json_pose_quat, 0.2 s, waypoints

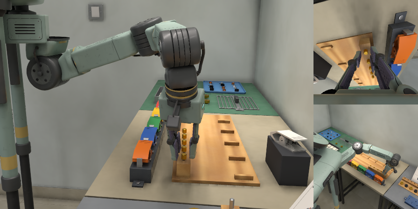R 526 -471 66, 18 30 -94, -86 51 1, 24. Base. Camera 287 -1147 350, 24 94 -25, 97 -25 1
{"arm": {"position": [0.526, -0.471, 0.066], "rotation": [0.153, -0.485, 0.856, 0.090], "gripper": 0.024}, "base": [0.000, 0.000, 0.000]}

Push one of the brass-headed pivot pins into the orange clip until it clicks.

{"arm": {"position": [0.526, -0.471, 0.067], "rotation": [0.149, -0.486, 0.856, 0.089], "gripper": 0.000}}
